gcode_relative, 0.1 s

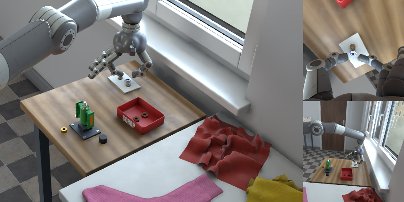R 800 -116 34, -10 -4 -99, -48 88 2, 27, tips 0 -27 158, 30 124 157, 0 24 160, -30 124 157. Base. Camera -487 -713 1007, 74 29 -60, 42 -91 8

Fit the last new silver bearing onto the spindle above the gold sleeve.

G91 G1 X-0.3 Y0.8 Z-4.9 A0.3 B-0.1 C0.0 S22.9
M100 (thumb) 0.0 1.5 -0.6
M100 (index) 0.0 -2.1 1.1
M100 (middle) 0.0 -3.3 -2.2
M100 (ring) 0.0 -2.0 1.0
